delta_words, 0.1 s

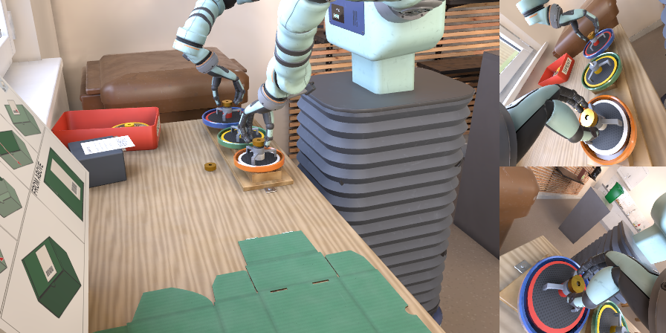R -72 437 1385, 1 100 -1, 97 0 25, 37, tips 13 15 104, 20 64 106, 6 64 105. L 11 438 1088, 1 100 0, 76 -1 -65, 38, tips 12 -14 104, 20 -65 105, 5 -64 105. Base. Camera 529, -1 42 91, 100 2 0

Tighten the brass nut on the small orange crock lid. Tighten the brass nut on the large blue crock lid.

R right 0 ccw 26 open 1t500500500 L right 0 ccw 25 open 1t500500500i500500500m500499500
